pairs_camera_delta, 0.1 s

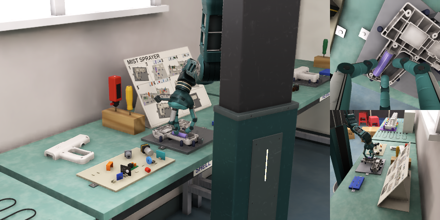R 61 76 1771, 0 95 30, 62 -24 75, 36, tips 0 -26 152, 23 13 153, -23 13 152. Base. Camera 674, 0 -95 -30

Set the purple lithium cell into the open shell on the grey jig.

position x=+0 y=-14 z=-5 rotation rx=-0.1 ry=+0.0 rz=+0.0 grip=-1 thumb thumb_x=+0 thumb_y=+0 thumb_z=+1 index index_x=+0 index_y=+0 index_z=+0 middle middle_x=+0 middle_y=+0 middle_z=+0 | base forward=+0 left=+0 turn_left=+0.0
